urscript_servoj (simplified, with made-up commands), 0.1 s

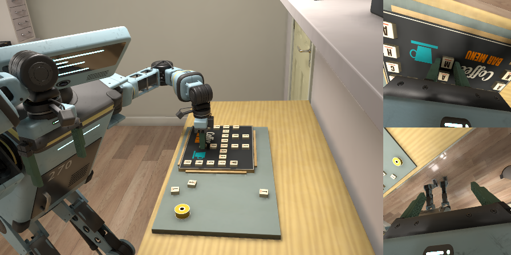R joints 163 50 -87 114 -51 109 -109, 367 -227 1136, 0 0 -100, 0 -100 0, 110. L joints 106 91 -78 127 89 -88 -124, 362 429 850, -2 0 -100, -35 94 0, 33. Torso joints 340. Base. Camera 929 -628 1505, -45 78 -44, 88 47 -7
right: servoj([2.8371, 0.8785, -1.5260, 1.9892, -0.8849, 1.8973, -1.9020])
right: rq_move(0)
left: servoj([1.8575, 1.5897, -1.3538, 2.2168, 1.5590, -1.5413, -2.1600])
left: rq_move(179)
set_torso([0.340])
set_base([0.000, 0.000, 0.0000])

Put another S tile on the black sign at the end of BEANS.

left: servoj([1.8769, 1.5747, -1.3236, 2.2213, 1.5854, -1.5828, -2.1407])
set_base([0.000, 0.000, 0.0003])
